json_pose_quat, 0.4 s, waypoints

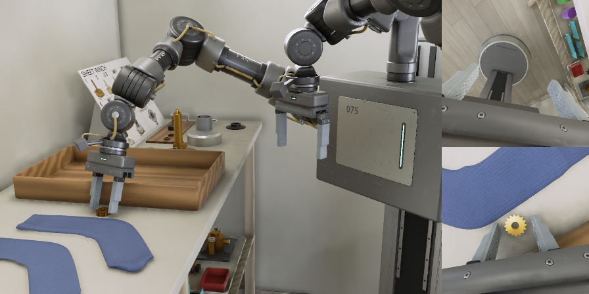R 646 -340 21, 31 13 -94, 38 -92 0, 49. L 314 -43 169, 0 0 -100, 0 -100 0, 110. Base. Camera 1045 721 468, -55 -79 -27, -82 57 -2
{"right": {"position": [0.646, -0.340, 0.021], "rotation": [0.034, -0.966, -0.193, -0.167], "gripper": 0.049}, "left": {"position": [0.314, -0.043, 0.169], "rotation": [0.000, -1.000, -0.001, 0.000], "gripper": 0.110}, "base": [0.000, 0.000, 0.000]}

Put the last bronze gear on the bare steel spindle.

{"right": {"position": [0.646, -0.340, 0.018], "rotation": [0.035, -0.966, -0.193, -0.170]}}
